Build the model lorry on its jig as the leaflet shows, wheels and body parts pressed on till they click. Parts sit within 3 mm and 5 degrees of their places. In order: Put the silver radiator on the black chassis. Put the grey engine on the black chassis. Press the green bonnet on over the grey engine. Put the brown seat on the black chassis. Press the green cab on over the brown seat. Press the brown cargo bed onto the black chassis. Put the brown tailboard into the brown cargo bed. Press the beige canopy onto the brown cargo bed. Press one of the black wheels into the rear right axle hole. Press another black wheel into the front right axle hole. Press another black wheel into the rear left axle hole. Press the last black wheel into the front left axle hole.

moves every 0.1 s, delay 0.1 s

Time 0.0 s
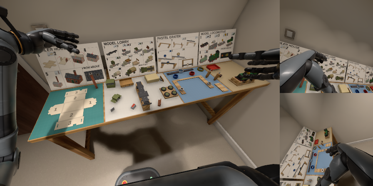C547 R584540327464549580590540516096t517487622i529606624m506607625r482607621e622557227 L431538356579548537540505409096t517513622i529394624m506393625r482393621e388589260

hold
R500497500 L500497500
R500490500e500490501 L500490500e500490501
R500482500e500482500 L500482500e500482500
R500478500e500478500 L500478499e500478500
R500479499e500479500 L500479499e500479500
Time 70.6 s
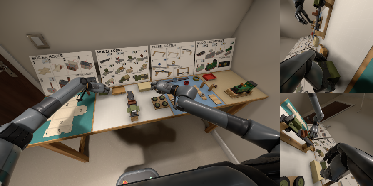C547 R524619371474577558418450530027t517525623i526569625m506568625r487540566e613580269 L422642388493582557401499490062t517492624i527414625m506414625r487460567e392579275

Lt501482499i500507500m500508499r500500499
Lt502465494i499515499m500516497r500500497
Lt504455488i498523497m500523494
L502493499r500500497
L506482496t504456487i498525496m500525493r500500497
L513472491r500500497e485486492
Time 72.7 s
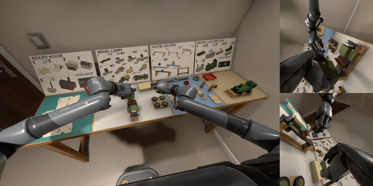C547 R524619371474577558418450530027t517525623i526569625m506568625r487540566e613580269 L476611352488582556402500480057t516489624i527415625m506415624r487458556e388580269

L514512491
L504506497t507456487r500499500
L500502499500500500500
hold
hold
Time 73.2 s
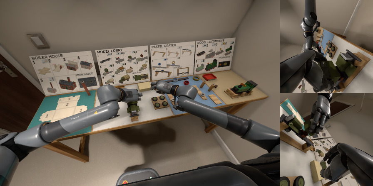C547 R524619371474577558418450530027t517525623i526569625m506568625r487540566e613580269 L483615347488582556402500479057t517489624i527415625m506415624r486457556e392585269

L500507501500500501500
L500514501
L500517501
L500516500501500500500
L500510499
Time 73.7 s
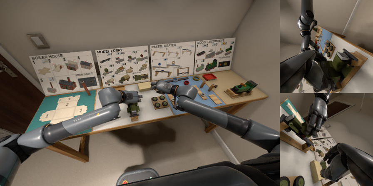C547 R524619371474577558418450530027t517525623i526569625m506568625r487540566e613580269 L483620348487582556402499479057t518489624i527415625m506416624r486457556e392587269

hold
hold
hold
hold
L500500501499500500500
L500501501
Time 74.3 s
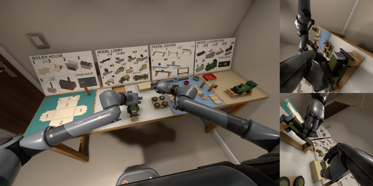C547 R524619371474577558418450530027t517525623i526569625m506568625r487540566e613580269 L483623348487582556402499479057t518489624i527415625m506416624r486457556e393588268

L500502500t504455487
L500503499
L500503499
hold
hold
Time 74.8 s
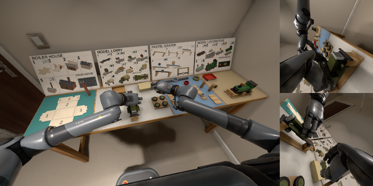C547 R524619371474577558418450530027t517525623i526569625m506568625r487540566e613580269 L483624348487582556402499479057t517489624i527415625m506416624r486457556e393589268

L500504500
L500507499
L499510499
L500512500
L499514500
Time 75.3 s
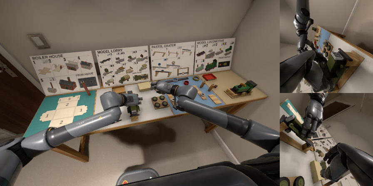C547 R524619371474577558418450529027t517525623i526569625m506568625r487540566e613580269 L484625348487581557402499479057t515489624i527416625m506416624r486457556e393589268

L499515500t506455487i498523497
hold
hold
L499510500
L499505500
L499502500
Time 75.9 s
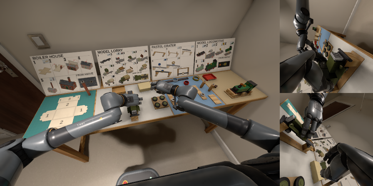C547 R524619371474577558418450529027t517525623i526569625m506568625r487540566e613580270 L484625348487581557402500479057t514490623i527416624m506416624r486457556e394590267

L499499500
L499497500
L499496500
hold
hold
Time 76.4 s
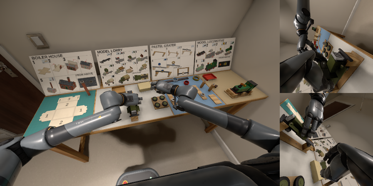C547 R524619371474577558418450530027t517525623i526569625m506568625r487540566e613580269 L483624347487582556402499479057t515490624i527416625m506416624r486457556e393589267

hold
Rt500494500i501505500m500506500 L499500500t501476497i499512499m500512498
Rt500489500i501511500m500511500 L499501500t499500500i500501500m500501500
Rt500484500i501515500m500516500 Lt500501500i500499500m500499500
Rt500482500i502517500m500517500 L500500499t500501500i500499500m500499500
Rt500482500i502518500m500518500 L500491497t500501500i500498500m500498500
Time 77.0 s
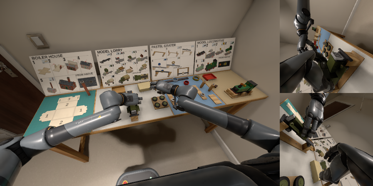C547 R524619371474577558418450530047t517515624i526579625m506579625r487540566e612580269 L483624348487582556402499479061t515492624i527415625m506414624r486457556e393589267

Rt500482500i502517500m500518500 L501481494t500502500i500498500m500498500
Rt500487499i501509500 L501475493t501509499i501492500m500492500r500502504
R498500500t500493499i501506499 L499475494500499500500t501508500i501492500m500492500r500503506
R488499504497503500500 L487476497501494497500t501504500i500495500m500495500r500503507
R477499509494507500500 L474478499501489493500i500501500m500499500r500501506
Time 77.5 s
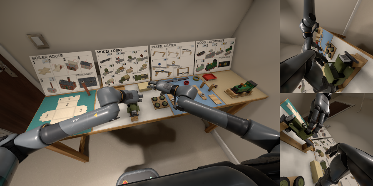C547 R524619371474577558418450530093t517492623i528600625m506602625r487540566e612581269 L483614345487582556402499479076t516499623i528407625m506407625r487459560e391585269

R465498512491511500500 L462487501501486491500t501498500i500503500m500503500r500500504
R458497514490513499500 L454496502501485491500
R456497516489513499500 L451501502501484491500r500500502
R456498516489514500500 L452501502502484491500r500500501
R458498516489514500500 L454500502502485491500
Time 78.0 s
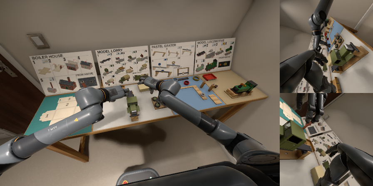C547 R505619377484587547426458553095t516491623i529602624m506602625r487540566e591601278 L463608345486583554412514455074t517498623i528408625m506408625r487460566e382584252

R458498515489513499500 L453500502502485492500
R457498515489513499500 L452501502502484492500
R456499516489514499500 L452501502502484491500
R457501516489514500500 L452500502502484491500
R458504515489513500500e451483524 L452500502501484491500
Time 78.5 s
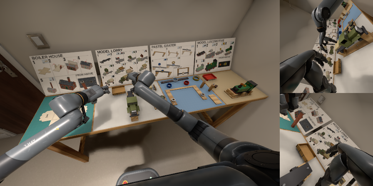C547 R482619385495596529443473578095t516491623i529602624m506602625r487540566e561604293 L436608346484584553433530432074t517498623i528408625m506408625r487460567e377584232

R460510514490512499500e459476525 L453501502501485491500
R463517514490513499500e463470525 L455500502502485492500
R467524513489513500500e465467522 L461500502502487494500
R470528513489513500500e461467514 L470500502501490495500
R479527511493510500500e464477506 L484500501500494497500
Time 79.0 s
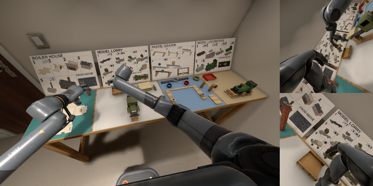C547 R460626392501600508464493593095t516491623i529602624m506602625r487540566e537590306 L411608347484585551460541418074t517498623i528408625m506408625r487460567e379586220

R488523507496506501500e473487499 L496500500
R496514503498503501500
hold
hold
hold
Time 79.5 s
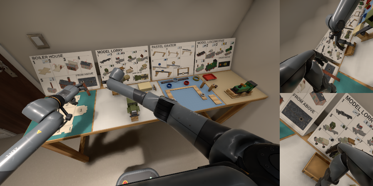C547 R454636394501600499475501597095t516491623i529602624m506602625r487540566e524583307 L407609347484585550465543416074t517498623i528408625m506408625r487460567e379587218

R500508500t500504501i500496501m500498500
R499515499t500505501i500497501m500499500 L499500500
R500516499t500511502i500495501m500496500r500500498
R500513499t500501500i500499500m500500499r500500501
R500508500t500506501i500497500m500496500r500500499
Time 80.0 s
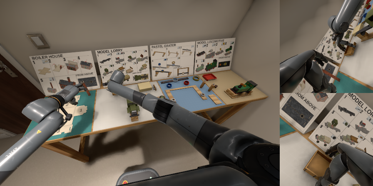C547 R454641394501600500475501597087t517497624i528599625m506601625r487540566e523584306 L407609347484585550465543416074t517498623i528408625m506408625r487460567e379587218

Rt500496499i500501499m500499500r500500501
hold
hold
Rt500501500i500497500m500497500
Rt500504500i499494500m500495500
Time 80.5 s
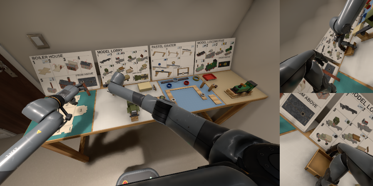C547 R454643394501600500475500597086t516496624i528598625m506598625r487540566e522584306 L407609347484585550465542416074t517498623i528408625m506408625r487460567e379587218

Rm500495500
Rt500504500i499495500m500495500
Rt500504500i499494500m500495500
Rt500504500i499494500m500495500
Rt500499500i500499500m500495500
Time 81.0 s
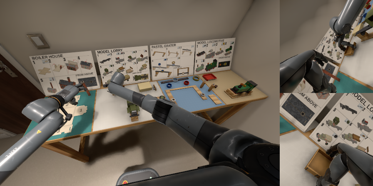C547 R454643394501600500475501597074t517501624i528591625m506591625r487540567e522584306 L407609347484585550465542416074t517498623i528408625m506408625r487460567e379587218

R501500500t501516501i499493501m500493500r500500499 L501500500
Rt502535498i499484500m500486498r500500497
Rt503549492i498477498m500480496
Rm500479496r500500497
Ri498476498m500478496r500500497
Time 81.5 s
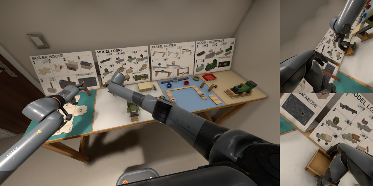C547 R454643394501600500475500597070t516503624i527589625m506589625r487540564e523584306 L407609347484585550465542416074t517498623i528408625m506408625r487460567e379587219

R500498500500499500500r500500497
R502490498500497500500t505546492r500500497
R504481497501493500500
R506480495501488500500r500501497
R508483493500484500500
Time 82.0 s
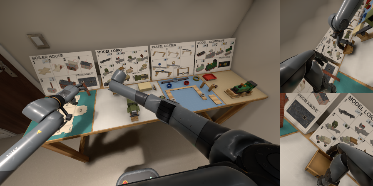C547 R455638393501600501467500594069t515503624i527589625m506589625r487540560e527585307 L407609347484585550465543416074t517498623i528408625m506408625r487460567e380587218

R509484492499482500500
R509484492499481500500r500501498
R508484492500481500500 L499500499
R508485491500482500500
R508484492499482500500
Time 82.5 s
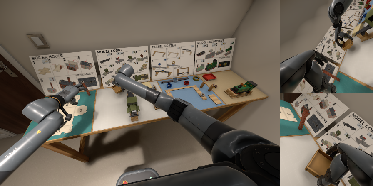C547 R460629389501600501437499578069t515503624i527589625m506589625r487542556e540588309 L407609347484585550465542416074t517498623i528408625m506408625r487460567e379587218

R508484492499482500500t506546492r500501500
R508484492499482500500
R509485492499482500500
R510488491500481500500
R512492490500481500500
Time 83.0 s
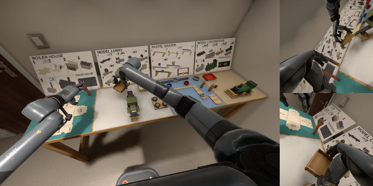C547 R464621384500600501414500551069t516503624i527589625m506589625r486543556e548585311 L407609347484585550465542416074t517498623i528408625m506408625r487460567e379587218

R514496489499482500500
R514499488499482499500
R514500487499482500500
R515500487499482500500
R515501487499482499500
